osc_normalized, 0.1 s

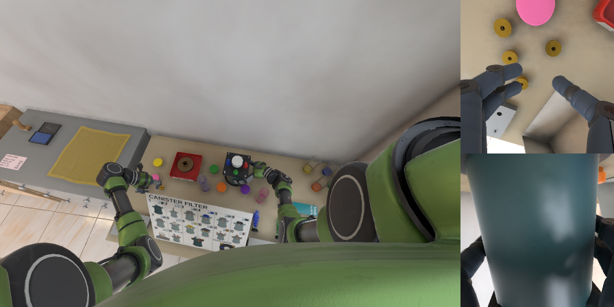R 442 -139 75, 33 92 -21, -94 33 0, 99, tips 0 -57 145, 12 60 146, -12 59 147. L 447 289 88, 0 -1 -100, -4 -100 1, 34, tips 0 26 145, 12 -25 146, -12 -25 146. Base. Head -14 63. Camera 90 -13 985, 44 -11 -89, -25 -97 0

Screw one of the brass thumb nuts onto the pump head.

[0.002, 0.002, 0.000, 0.000, 0.000, 0.000, -0.33, 0.000, 0.000, 0.000, 0.000, 0.000, 0.000, 0.000, 0.000, 0.000, -0.001, 0.046, -0.030, -0.001, 0.000, 0.006, 0.46, 0.000, 0.000, 0.000, 0.000, 0.000, 0.000, 0.000, 0.000, 0.000, 0.000, 0.000, 0.000, 0.000, 0.000]
